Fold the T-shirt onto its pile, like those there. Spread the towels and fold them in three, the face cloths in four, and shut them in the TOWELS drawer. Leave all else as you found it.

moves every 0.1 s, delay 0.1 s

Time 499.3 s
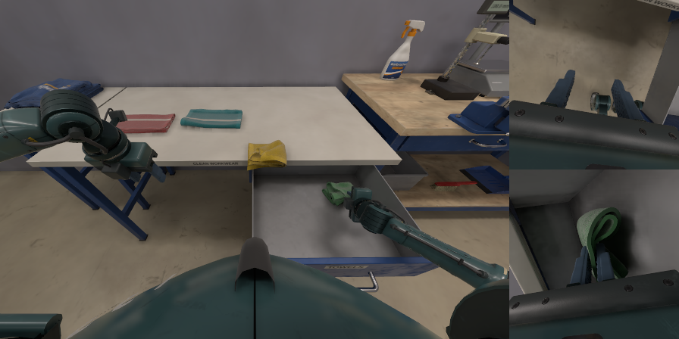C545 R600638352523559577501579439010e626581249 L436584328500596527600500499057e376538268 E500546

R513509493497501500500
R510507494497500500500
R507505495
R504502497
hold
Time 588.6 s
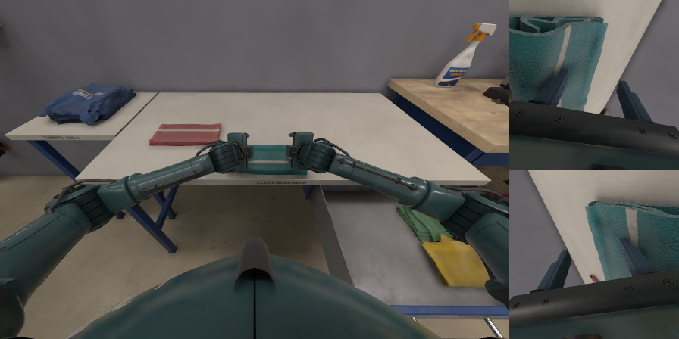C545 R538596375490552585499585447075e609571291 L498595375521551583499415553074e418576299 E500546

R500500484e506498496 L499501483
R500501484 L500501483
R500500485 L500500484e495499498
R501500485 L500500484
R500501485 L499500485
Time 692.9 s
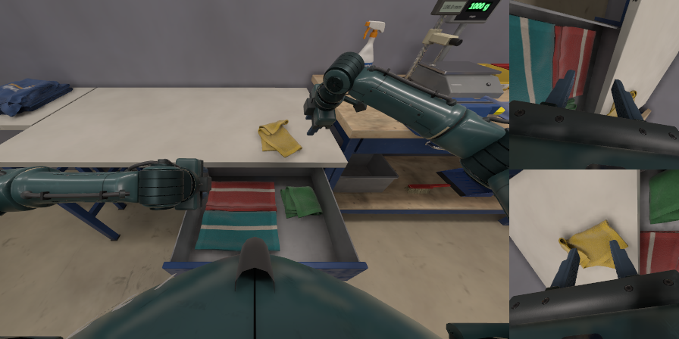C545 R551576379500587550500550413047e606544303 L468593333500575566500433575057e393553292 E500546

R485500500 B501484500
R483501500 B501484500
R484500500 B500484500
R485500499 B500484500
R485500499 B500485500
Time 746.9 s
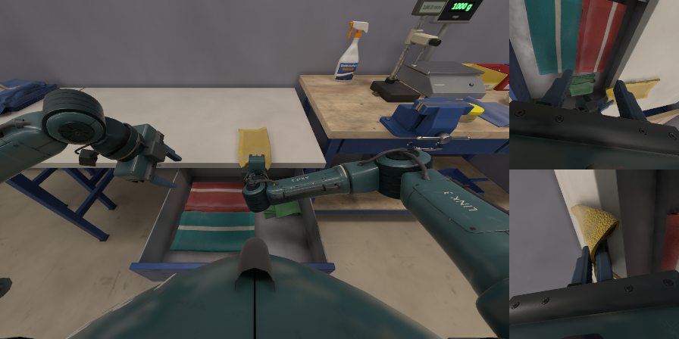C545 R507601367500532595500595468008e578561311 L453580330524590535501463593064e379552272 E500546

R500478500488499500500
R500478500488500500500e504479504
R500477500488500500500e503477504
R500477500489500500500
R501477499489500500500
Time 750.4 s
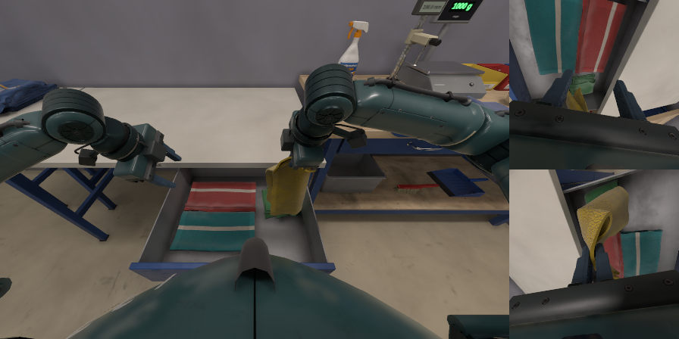C545 R530576334499593537500537407007e604538304 L453579330524590535501463593064e379552272 E500546

R500511496495500500500
R500506498497500500500
hold
hold
hold
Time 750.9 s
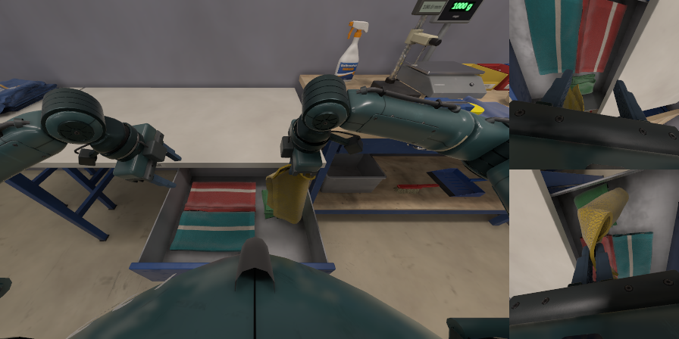C545 R530580332499595531500531405007e604541304 L453579330524590535501463593064e379552272 E500546

hold
hold
hold
hold
hold
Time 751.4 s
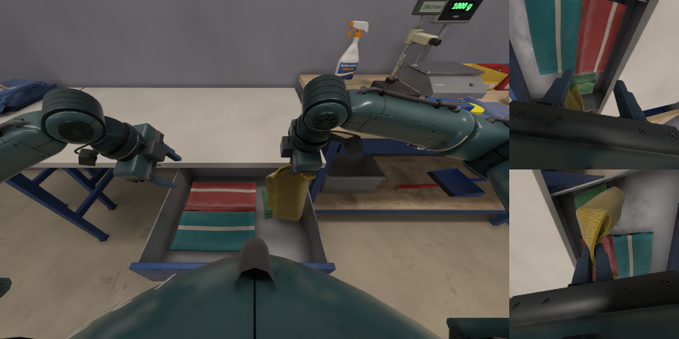C545 R530580332499595531500531405007e604541304 L453579330524590535501463593064e379552272 E500546

hold
hold
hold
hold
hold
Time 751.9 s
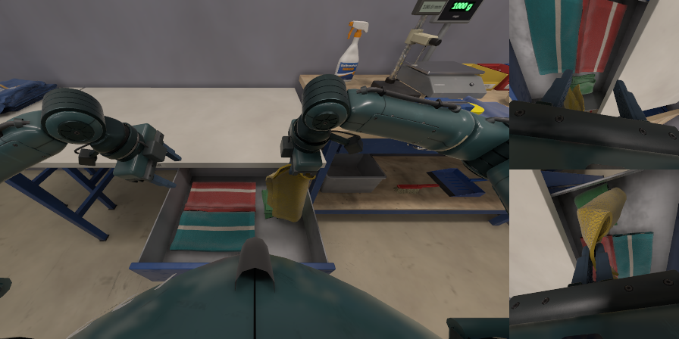C545 R530580332499595531500531405007e604541304 L453579330524590535501463593064e379552272 E500546

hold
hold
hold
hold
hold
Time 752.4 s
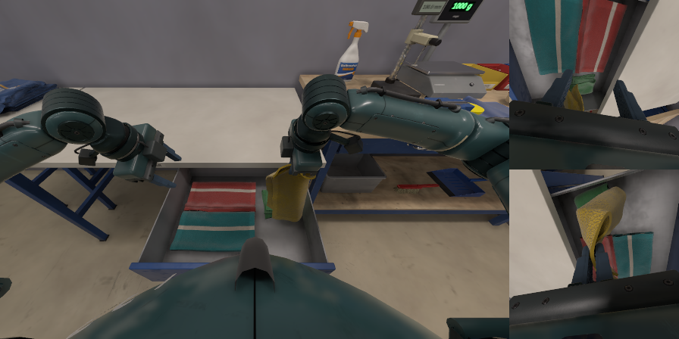C545 R530580332499595531500531405007e604541304 L453579330524590535501463593064e379552272 E500546

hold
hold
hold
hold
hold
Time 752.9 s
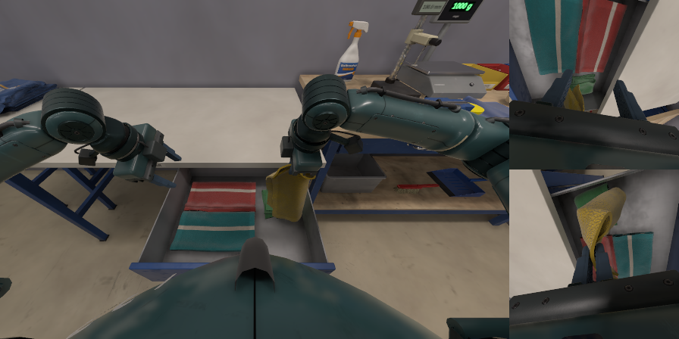C545 R530580332499595531500531405007e604541304 L453579330524590535501463593064e379552272 E500546

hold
R500503498497500499500
R499506496495500499500
R498509494493500500500
R498511491491500500500
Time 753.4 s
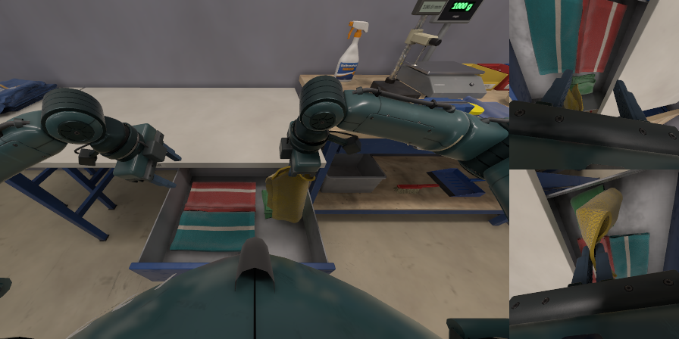C545 R530581331500596527500527404007e603541305 L453579330524590535501463593064e379552272 E500546

R498512489489500500500
R499512487489500499500
R499511485490500499500
R499510483492500500500
R499509483492500500500
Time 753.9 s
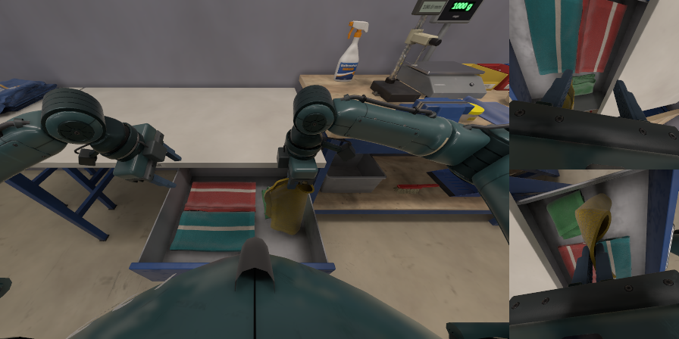C545 R529588324501600509500509400007e602545305 L453579330524590535501463593064e379552272 E500546

R500508484493500500500
R499509484492500500500
R500510484492500500500
R500510484492500500500
R500510484493500500500
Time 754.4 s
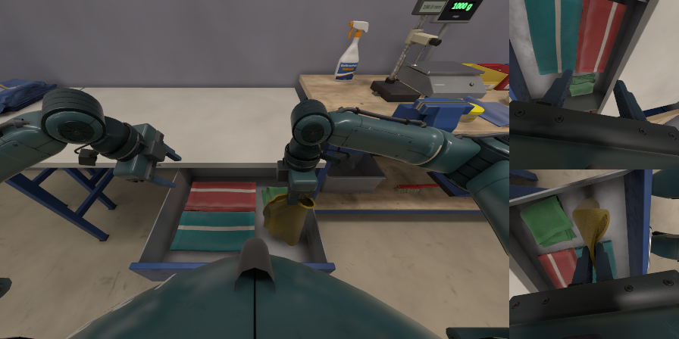C545 R529593316501600495500495400007e602549305 L453579330524590535501463593064e379552272 E500546

R500510484493500500500
R500511485493500500500
R500511486493500500500
R500512487493500500500
R500513488493500500500
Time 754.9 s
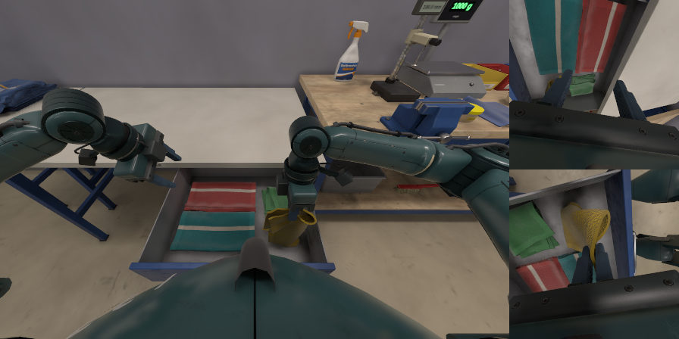C545 R529598308501599483500483401007e602553304 L453579330524590535501463593064e379552272 E500546

R500513488493500499500
R500513489494500498500
R500514489494500498500
R500515491494500499500
R500515492494499499500
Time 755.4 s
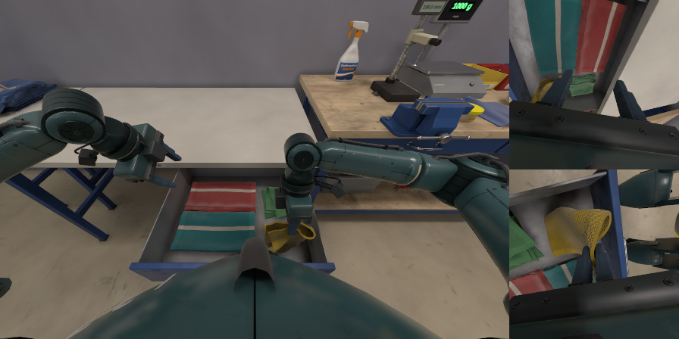C545 R529606301503596471499471404007e601558303 L453579330524590535501463593064e379552272 E500546

R500515494494499499500
R500515494494500499500
R500515496495500499500e497505500
R500513497496499499500
R500510499497500499500
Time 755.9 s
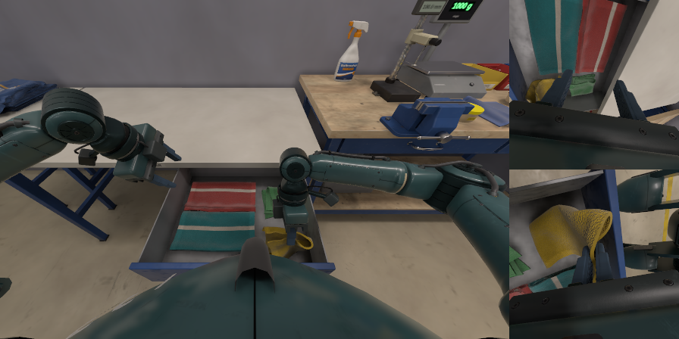C545 R529614299505592462500462408007e600562302 L453579330524590535501463593064e379552272 E500546

R500507499497500500500
R500504500
hold
hold
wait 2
R500495501
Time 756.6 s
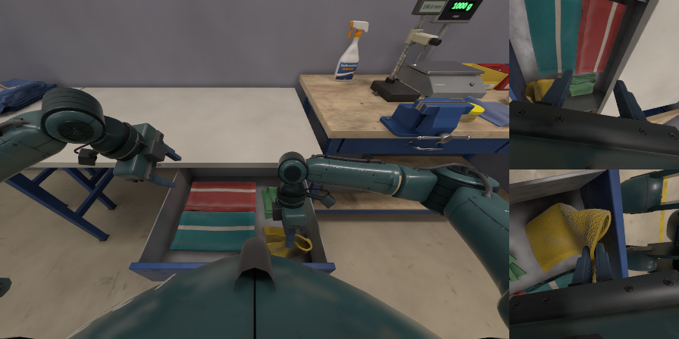C545 R529617298505591459500459409007e599564302 L453579330524590535501463593064e379552272 E500546

R500491502501500500500
R500486503
R500483505
R500480506501500501500
R499478507
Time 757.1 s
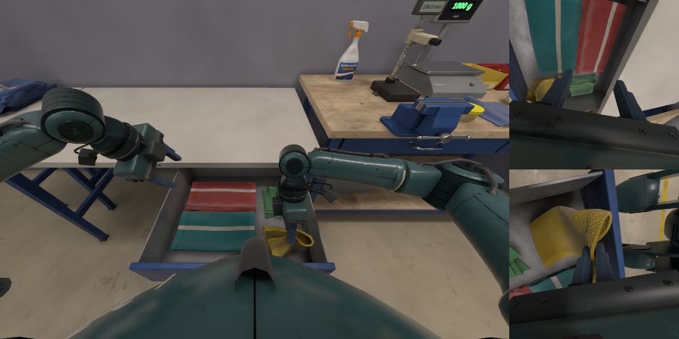C545 R529611300505592460500460408007e599561303 L453579330524590535501463593064e379552272 E500546

R500477508501501501500
R500477509501501500500
R500478508501500500500e498480506
R499477508501500500500e500475506
R500477509502500500500e498478505
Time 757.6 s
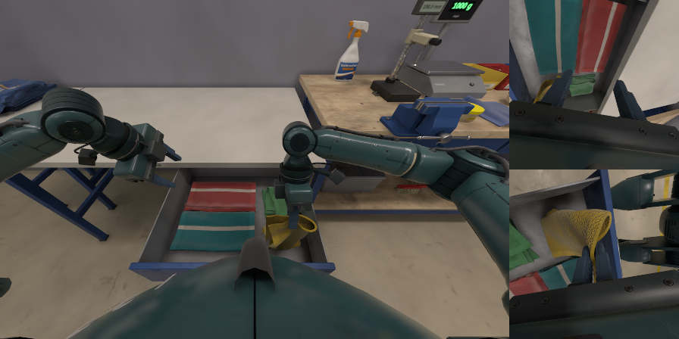C545 R529599304504593463500463407007e599554305 L453579330524590535501463593064e379552272 E500546

R500478509e498482504
R500478510501500500500e497481504
R500478511501500500500e499477503
R500479512502500500500e497478503
R500480513e497479502 Le500497500
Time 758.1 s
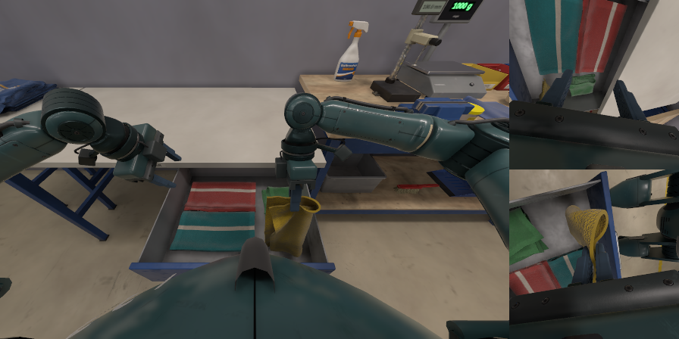C545 R529587309504594465499465406007e599542307 L453579330524590535501463593064e379552272 E500546

R500482515502500500500e498479501
R500483518e495482502
R500485519502500500500e495489502
R500487521502500500500e493484502
R500490522502500500500e492482502
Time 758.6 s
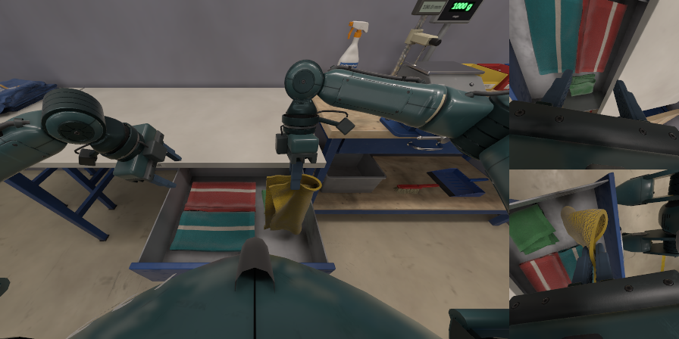C545 R529577318504595468499468405007e597533308 L454579330524590535501463593064e379551272 E500546

R499492524502500500500e492486502
R499495524e490495504
R500498524e490498504
R500500525e488500505
R500501525
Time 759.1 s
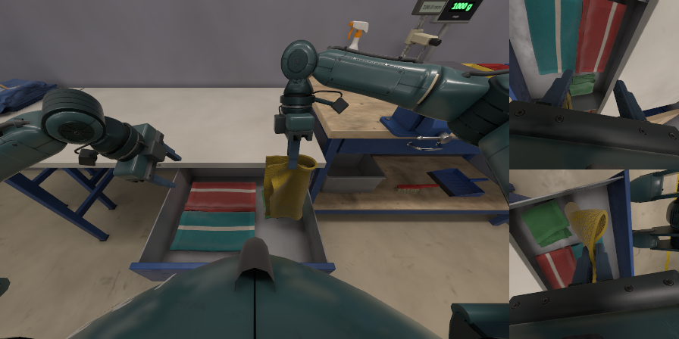C545 R528574330504595470499470405007e592528310 L453579330524590535501463593064e379551272 E500546

R500502522
R500502520
R500503516
R500502511
R500501505
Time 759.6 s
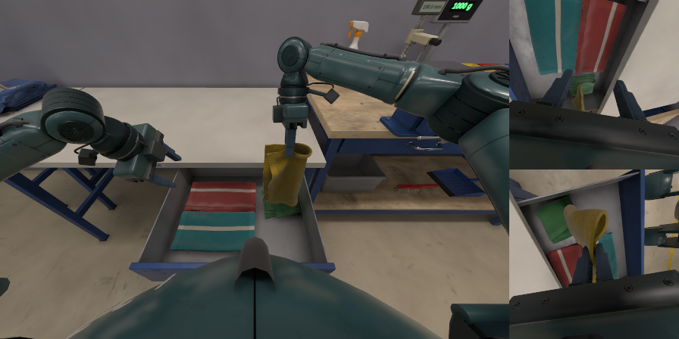C545 R529574342504595470499470404007e586528312 L453579330524590535501463593064e379551272 E500546

hold
hold
hold
hold
hold
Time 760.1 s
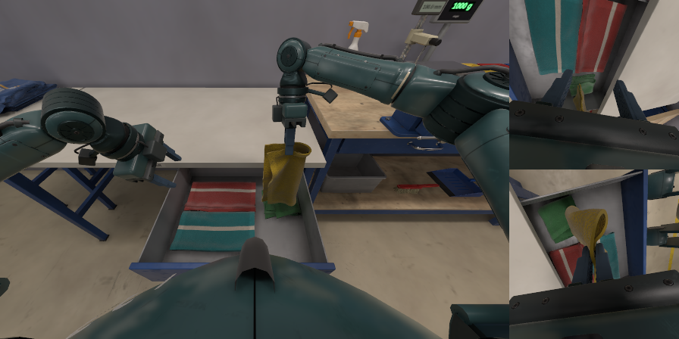C545 R529575343504596471499471404007e585529312 L453579330524590535501463593064e379551272 E500546

hold
hold
hold
hold
hold
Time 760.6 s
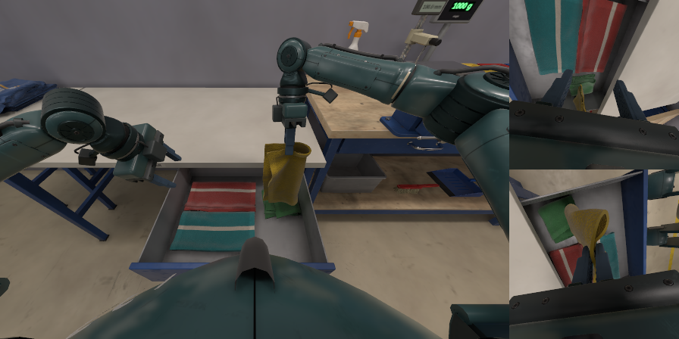C545 R529575343504596471499471404007e585529312 L453579330524590535501463593064e379551272 E500546

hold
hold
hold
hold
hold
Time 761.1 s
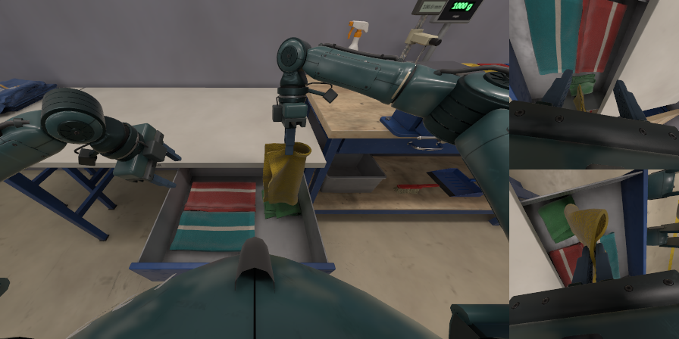C545 R529575343504596471499471404007e585529312 L453579330524590535501463593064e379551272 E500546

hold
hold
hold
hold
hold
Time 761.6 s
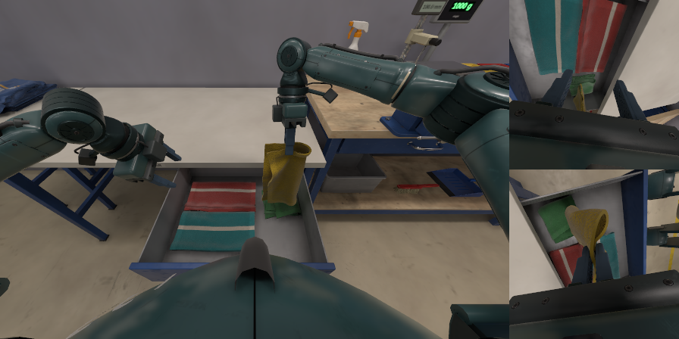C545 R529575343504596471499471404007e585529312 L453579330524590535501463593064e379551272 E500546

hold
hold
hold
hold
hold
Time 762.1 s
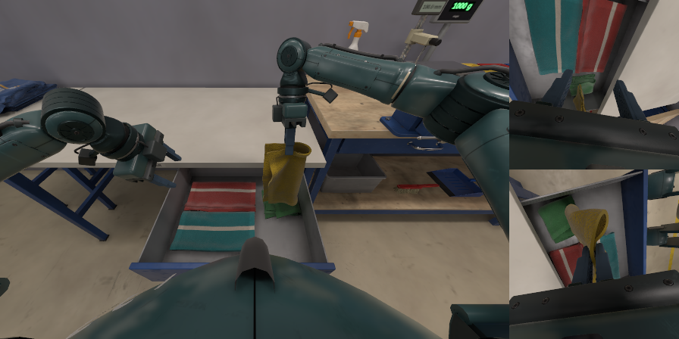C545 R529575343504596471499471404007e585529312 L453579330524590535501463593064e379551272 E500546

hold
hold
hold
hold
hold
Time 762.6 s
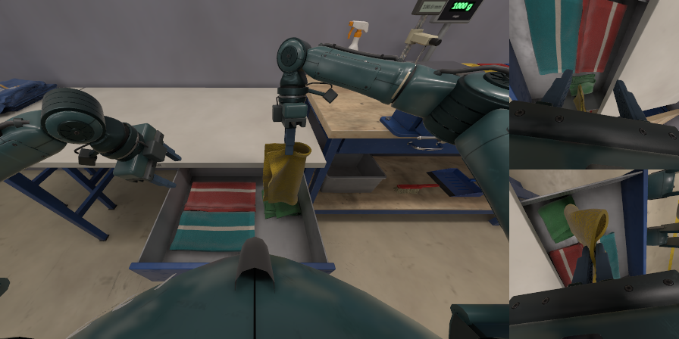C545 R529575343504596471499471404007e585529312 L453579330524590535501463593064e379551272 E500546

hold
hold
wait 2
R500503499
R500506498499500500500
R500509496498499500500
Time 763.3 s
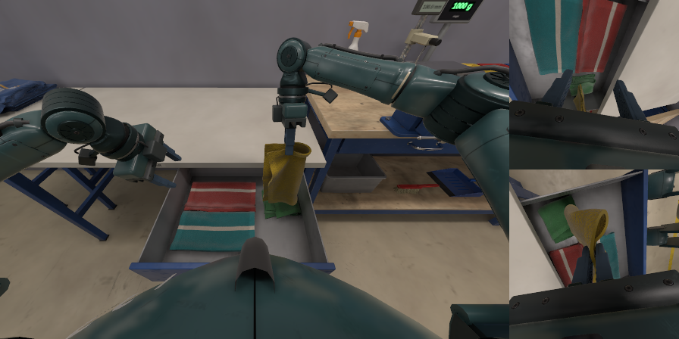C545 R529575343504596471499471404007e585529312 L453579330524590535501463593064e379551272 E500546

R500511495498499500500
R500513493498500501500
R500513490497500501500
R500511488
R500510486498500500500
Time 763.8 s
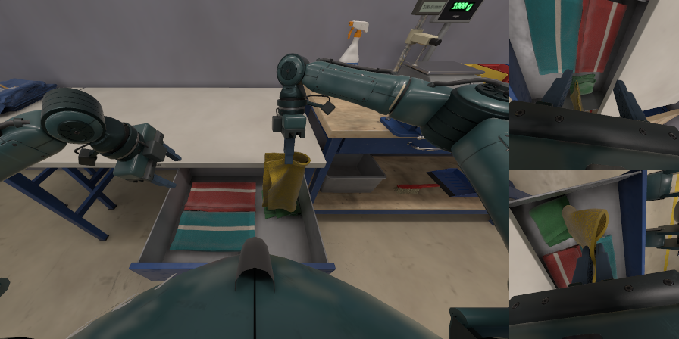C545 R529581339503594467500467406007e587533312 L453579330524590535501463593064e379551272 E500546

R500509485498501501500e507503498
R500508484498501501500
R500506484498500501500
R500506484
R500506484499500500500
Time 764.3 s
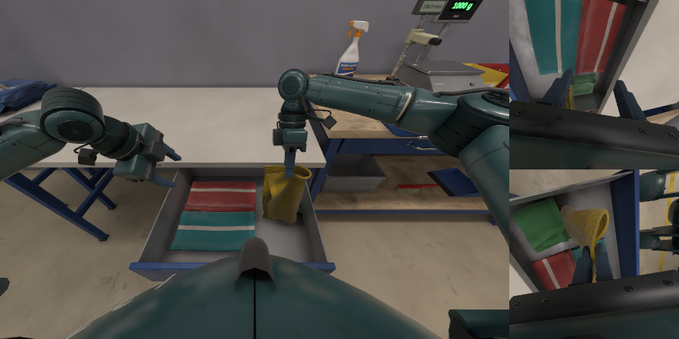C545 R529586331502593464500464407007e591535311 L453579330524590535501463593064e379551272 E500546

R501507484498500500500
R501507484
R500506484498500500500
R500506484498500500500
R500507484498500500500
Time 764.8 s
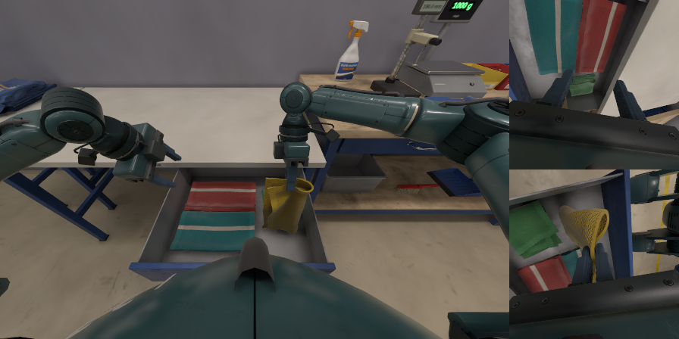C545 R529589323502592462501462408007e595537309 L453579330524590535501463593064e379551272 E500546

R500507484498500500500
R500507484
R500508485499500500500e504500498
R500509485499500500500e504500498
R500509486e503505498
